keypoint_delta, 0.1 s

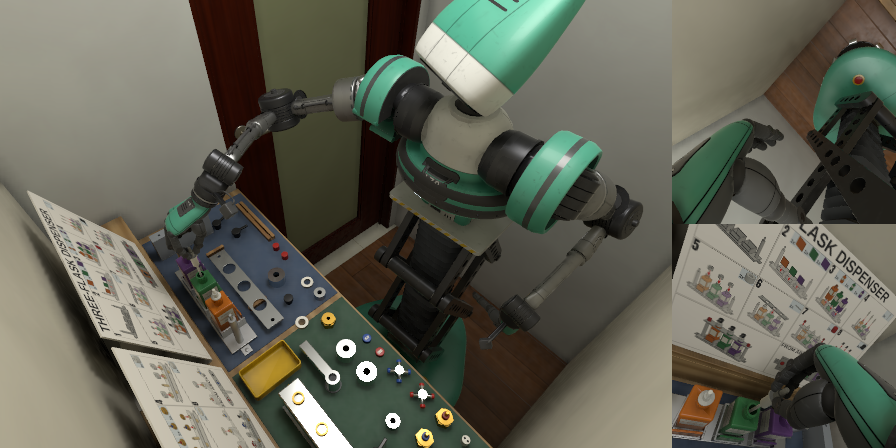R -330 754 575, -5 100 -7, -90 -7 -43, 3, tips 15 38 124, 25 56 126, 6 56 124, -10 43 56, -22 42 51. L 411 1012 568, -25 56 79, -64 -71 30, 96, tips 15 12 123, 21 -106 124, 4 -106 125, -13 -107 122, -28 -104 102. Base. Camera 1846, 0 76 66, 100 0 0

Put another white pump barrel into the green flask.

R500531500496500498504501502t503509497i498493497m500498499r501500500l501499501 L500500500 B500500500
